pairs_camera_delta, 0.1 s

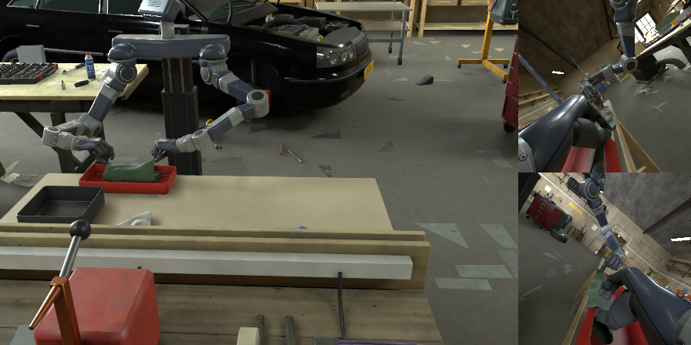R -635 -57 2130, 55 74 38, 83 -52 -19, 22, tips 15 28 125, 24 65 125, 6 65 125, -10 40 66, -22 39 60. L -433 -58 2137, -56 70 45, 81 58 10, 0, tips 13 -42 124, 17 -50 125, 6 -45 63, -10 -43 56, -22 -42 51. Base. Camera 1744, -1 -90 -43

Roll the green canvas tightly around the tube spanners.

R: position x=-7 y=-1 z=-2 rotation rx=+0.0 ry=+0.0 rz=-0.1 grip=+1 thumb thumb_x=-1 thumb_y=-2 thumb_z=+0 index index_x=-1 index_y=+0 index_z=+0 middle middle_x=+1 middle_y=+1 middle_z=+0 ring ring_x=+0 ring_y=+0 ring_z=+0 little little_x=+0 little_y=+0 little_z=+0 | L: position x=+0 y=+0 z=+0 grip=+1 thumb thumb_x=+6 thumb_y=-29 thumb_z=-14 index index_x=+5 index_y=+28 index_z=-15 middle middle_x=+0 middle_y=+0 middle_z=+0 ring ring_x=+0 ring_y=+0 ring_z=+0 little little_x=+1 little_y=+1 little_z=+0 | base forward=+0 left=+0 turn_left=+0.0
